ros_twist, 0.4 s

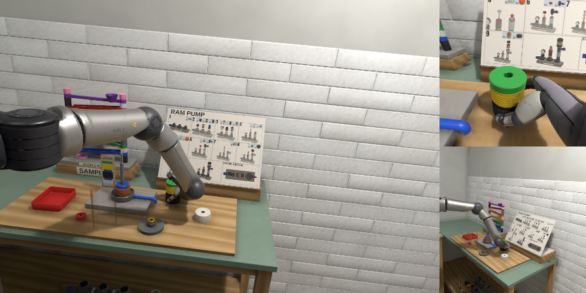R 427 -538 35, 51 49 -71, 69 -72 0, 50, tips 12 8 105, 20 71 106, 5 71 105, -9 36 47. Base. Camera -521 -266 611, 85 -40 -34, -40 -91 9

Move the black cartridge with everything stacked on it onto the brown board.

twist: {linear: {x: 0.000, y: 0.000, z: -0.002}, angular: {x: 0.01, y: 0.00, z: 0.00}}
gripper: {position: 0.059}
thumb: {thumb_x: 0.000, thumb_y: -0.031, thumb_z: 0.001}
index: {index_x: 0.001, index_y: 0.020, index_z: 0.000}
middle: {middle_x: 0.000, middle_y: 0.022, middle_z: 0.002}
ring: {ring_x: 0.000, ring_y: 0.000, ring_z: 0.000}
cmd_vel: {linear: {x: 0.000, y: 0.000}, angular: {z: 0.000}}
